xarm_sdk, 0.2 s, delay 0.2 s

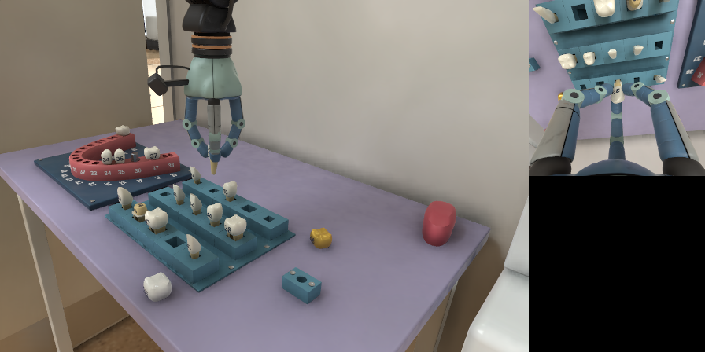R 464 -60 128, 1 -1 -100, 63 78 0, 16, tips 0 -15 146, 14 9 147, -15 8 147. Base. Camera 94 -510 335, 68 62 -40, 68 -73 4
arm.set_servo_cartesian([464.2, -60.3, 127.8, 180.0, 0.5, 141.0])
arm.set_gripper_position(98)
arm.move_thumb(0.0, -15.3, 146.2)
arm.move_index(13.8, 8.7, 147.1)
arm.move_middle(-14.8, 8.3, 147.5)
base.move(0.0, 0.0, 0.0)

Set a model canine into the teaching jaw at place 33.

arm.set_servo_cartesian([434.3, 35.2, 127.3, 179.7, 0.2, 150.4])
arm.set_gripper_position(10)
arm.move_thumb(0.0, -12.1, 144.9)
arm.move_index(6.7, 6.8, 144.1)
arm.move_middle(-7.9, 6.1, 144.5)
base.move(-0.1, -0.1, 0.0)
